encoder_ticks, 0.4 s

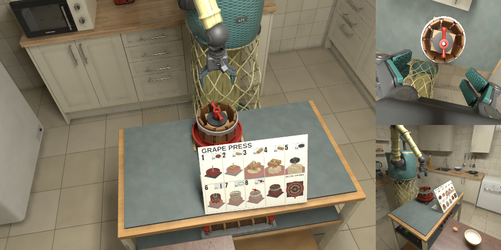R joints 159 12 5 131 -25 -31 34, 546 -231 1204, 0 0 -100, -20 -98 0, 112. Torso joints 814. Base. Camera 1507 -528 2110, -64 10 -76, 24 97 -8
3862,2183,2108,3539,1764,1690,2438,112,814,0,0,2048

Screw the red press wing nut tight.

3863,2185,2109,3538,1766,1684,2437,112,814,0,0,2048
